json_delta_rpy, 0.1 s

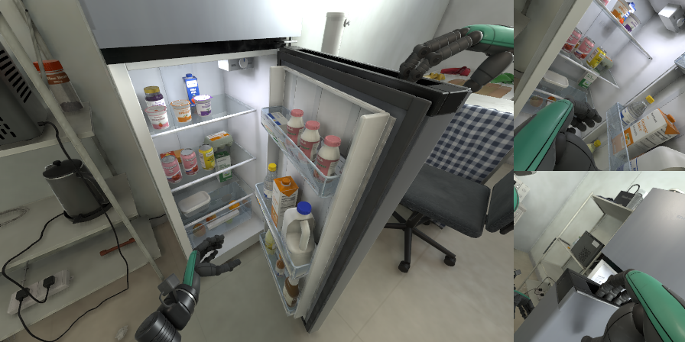R 542 -279 507, 8 57 -82, 11 81 57, 56, tips 15 11 125, 21 82 126, 4 82 125, -13 82 121, -27 85 110. L 494 81 105, 55 -80 -24, -81 -58 11, 76, tips 15 -2 124, 21 -92 126, 4 -93 125, -12 -93 121, -27 -90 109. Base. Head 0 24. Camera 199 0 609, 79 0 -61, 0 -100 0

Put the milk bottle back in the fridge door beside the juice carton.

{"right": {"grip": 0.59}, "left": {"position": {"x": -14.1, "y": 16.5, "z": 3.1}, "rotation": {"roll": -0.6, "pitch": -0.1, "yaw": 1.9}}}
